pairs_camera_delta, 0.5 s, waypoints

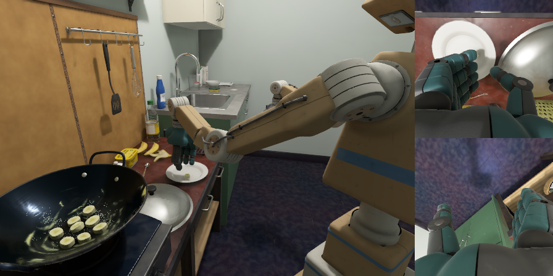R 388 -27 1326, 1 93 37, -86 20 -48, 156, tips 0 -96 181, 43 93 184, 14 93 184, -14 93 184, -43 93 184. L -120 110 1042, -1 91 41, -22 40 -89, 28, tips 0 28 180, 43 -26 184, 14 -26 184, -14 -26 184, -43 -26 184. Camera 1317, 0 -93 -37

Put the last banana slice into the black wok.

R: position x=+0 y=+0 z=+0 rotation rx=+0.0 ry=+0.0 rz=+0.1 | L: position x=+20 y=+46 z=+56 rotation rx=-1.0 ry=-11.6 rz=-5.7 grip=+1 thumb thumb_x=+0 thumb_y=+0 thumb_z=+0 index index_x=+0 index_y=+1 index_z=+0 middle middle_x=+0 middle_y=+0 middle_z=-1 ring ring_x=+0 ring_y=+0 ring_z=-1 little little_x=+0 little_y=+0 little_z=-1
